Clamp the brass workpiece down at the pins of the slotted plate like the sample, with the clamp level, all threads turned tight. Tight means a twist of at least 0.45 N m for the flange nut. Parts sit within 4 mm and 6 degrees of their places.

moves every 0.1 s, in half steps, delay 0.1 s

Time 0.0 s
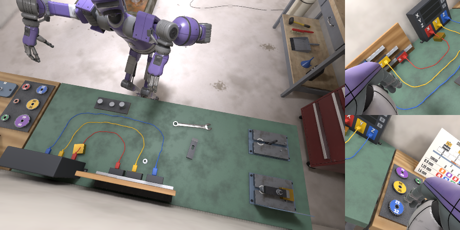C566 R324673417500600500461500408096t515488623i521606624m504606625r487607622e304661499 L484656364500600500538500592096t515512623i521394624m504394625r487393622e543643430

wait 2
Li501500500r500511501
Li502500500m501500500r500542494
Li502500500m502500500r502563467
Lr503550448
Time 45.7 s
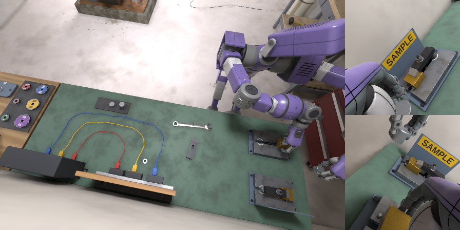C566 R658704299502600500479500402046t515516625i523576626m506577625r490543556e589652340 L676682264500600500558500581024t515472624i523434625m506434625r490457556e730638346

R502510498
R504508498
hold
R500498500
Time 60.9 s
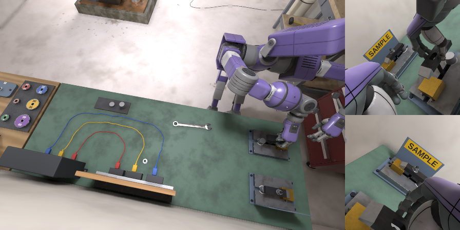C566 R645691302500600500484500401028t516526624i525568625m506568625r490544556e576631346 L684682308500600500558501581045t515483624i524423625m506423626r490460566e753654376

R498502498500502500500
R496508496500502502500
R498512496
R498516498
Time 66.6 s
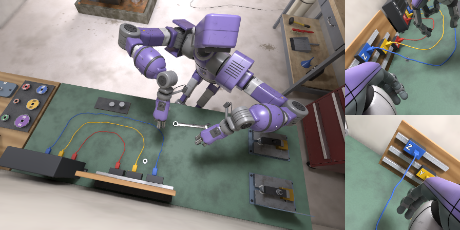C566 R488682325500600500470500405048t515515624i524578626m506578625r490540566e449632408 L537682300500600500593500537045t515483624i524423625m506423626r490460566e631654320

B514471465
B513474469
B511477473
B509480477
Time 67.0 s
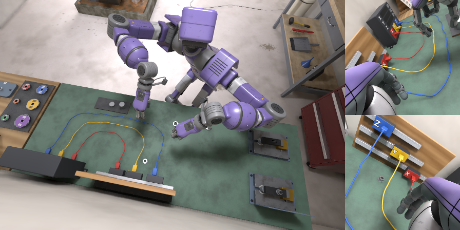C566 R465682337500600500460500408048t515515624i524578626m506578625r490540566e436632423 L511682307500600500596500528045t515483624i524423625m506423626r490460566e608654318

B508484481
L502500500 B506487485
B504491490
B502496495
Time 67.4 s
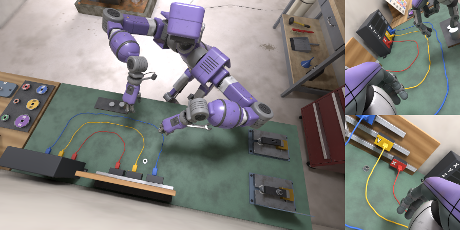C566 R457682342500600500457500410048t515515624i524578626m506578625r490540566e430632430 L502682311500600500597500524045t515483624i524423625m506423626r490460566e598654318

hold
hold
hold
hold
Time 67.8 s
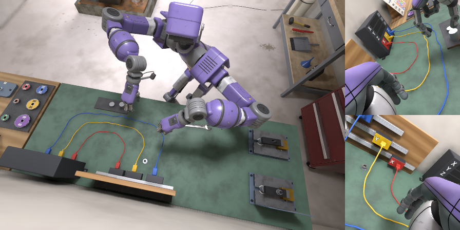C566 R457682342500600500457500410048t515515624i524578626m506578625r490540566e429631430 L501682311499600500597501524045t515483624i524423625m506423626r490460566e597654318

L498498500500498500500m500501500
L493486492500492500500
L483478479500482500500
L461490456500458500500
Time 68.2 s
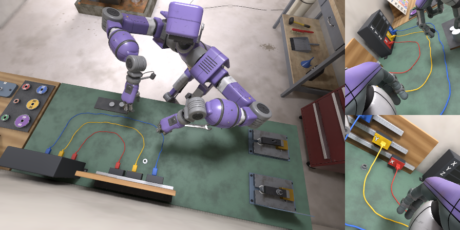C566 R457682342500600500457500410048t515515624i524578626m506578625r490540566e429631431 L500679309499600500595501530045t515483624i524423625m506424626r490460566e595651317

L442512434500436500500
L431532418500422500500
L426546415500418500500
L426562417498420500500e381450482
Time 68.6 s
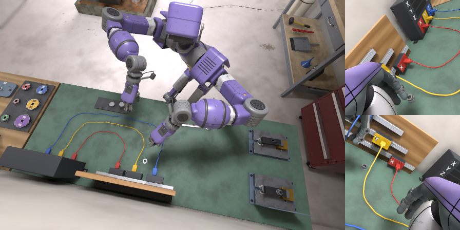C566 R457682342500600500457500410048t515515624i524578626m506578625r490540566e429631431 L487684294500600501569499572045t515483624i524423625m506424626r490460566e580637314

L433572424498426500500e377472484
L448584439498440500500e393496487
L463588456498456500500
L480578475498476502500
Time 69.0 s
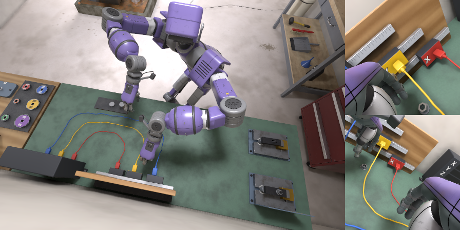C566 R456682342500600500457500410048t515515624i524578626m506578625r490540566e429631431 L476700281501600501532499595045t515483624i524423625m506424626r490460566e557635311

L491556489498490502500
L498530496
L500510500
hold
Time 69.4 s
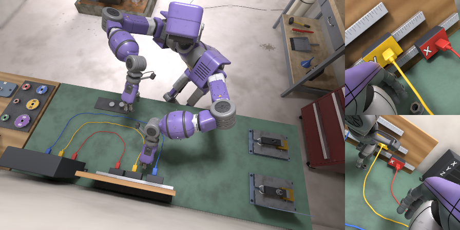C566 R457682342500600500457500410048t515515624i524578626m506578625r490540566e429631431 L474708279500600500528500596045t515483624i524423625m506424626r490460566e554637310

hold
L498510494
L495520490
L491528489
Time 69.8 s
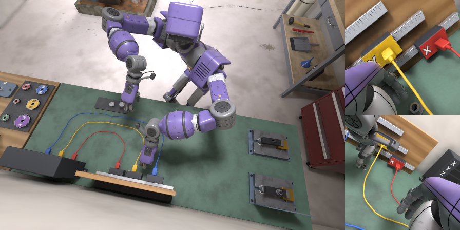C566 R457682342500600500457500410048t515515624i524578626m506578625r490540566e429631431 L474710278500600500528500596045t515483624i524423625m506424626r490460566e553638310

L488528493500498500500
L486526497
L488522501500500500500
L494512500
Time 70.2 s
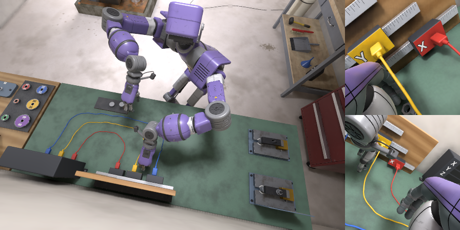C566 R456682342500600500457500410048t515515624i524578626m506578625r490540566e429631431 L471715278500600500527500596045t515483624i524423625m506424626r490460566e549640310

hold
hold
Lt500497500i500503500m500503500
Lt500491500i500508500m500509500
Lt500488500i500512500m500512500
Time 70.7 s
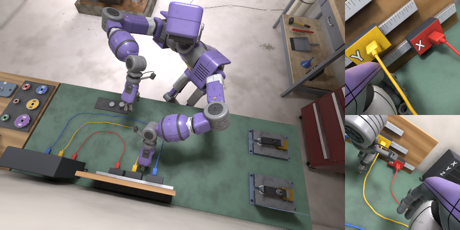C566 R457682342500600500457500410048t515515624i524578626m506578625r490540566e429631431 L471716278500600500527500596042t515482624i524425625m506426626r490460566e549640310

Lt500488500i500512500m500511500
Lt500496500i500506500m500506500
Lt500496500i500504500m500503500
Lt500497499i500503499m500503499
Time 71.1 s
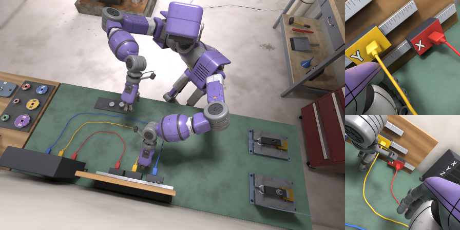C566 R457682342500600500457500410048t515515624i524578626m506578625r490540566e429631431 L471716278500600500527500596018t515470625i524437626m506438626r490460566e549640310

Lt501487496i499508498m500507497r500500498
Lt500498499i500502499m500502499r500500501
Lt500493498i499504499m500504498r500500499
Lt501487496i499507498m499506498r500500497
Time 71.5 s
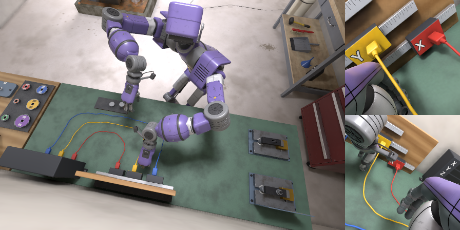C566 R457682342500600500457500410048t515515624i524578626m506578625r490540566e429631431 L471716278500600500527500596014t515468624i524439625m507440625r490460565e549640310

Lt502484495i499508497r500500497
Lr500500497
Lt502487496r500500497
L500498502t502489497i498507498m500504498
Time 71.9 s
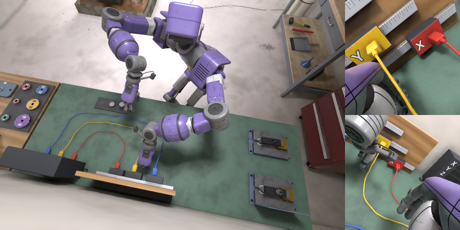C566 R457682342500600500457500410048t515515624i524578626m506578625r490540566e429631431 L471716278500600500527500596012t515467623i524439625m506441625r490460562e549640310

L504488506r500499497
L511474513t501490498m500503499r500499497
L517456521t501491498i499507498m500502499
L520442529t501492498i499505499r500499498
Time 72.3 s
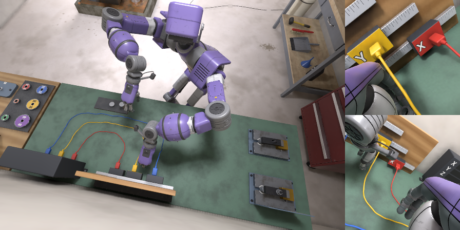C566 R456682342500600500457500410048t515515624i524578626m506578625r490540566e429631431 L473712279500600500527500596012t515467624i523439625m506441625r490459558e552638310

L512422529t501495498i500504499m500501500
L500410528t500497499i500503499m501500500r500499500
L485410547t500498499r500500502
L475418570r500501503
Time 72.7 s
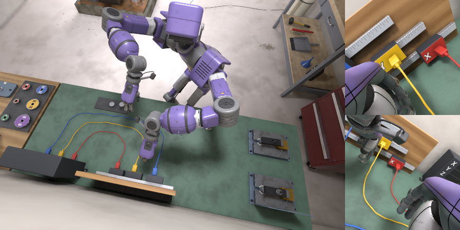C566 R457682342500600500457500410048t515515624i524578626m506578625r490540566e429631431 L474694287500600500527500596014t515468624i524439625m506440625r490458557e556630313

L469434582i499503499e469462520
L469450580t501494499i499504499
L476468564t501491498i499505499m499503499r500499499
L483480543t502490498i499506499r500499498
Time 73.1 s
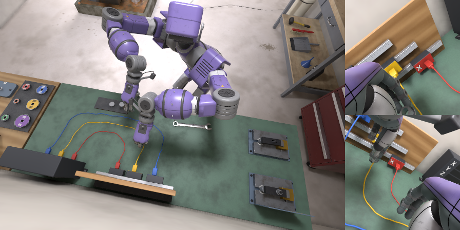C566 R456682342500600500457500410048t515515624i524578626m506578625r490540566e429631431 L468683302500600500528500596013t515468624i524439625m507440625r490459559e550622317

L491490521t501491498r500499498
L496498506502500500500t501494498i499505498m500502499r500499498
L500500500t501496499m500501500r500500499
Lt501497499i499503499m501500500r500501501
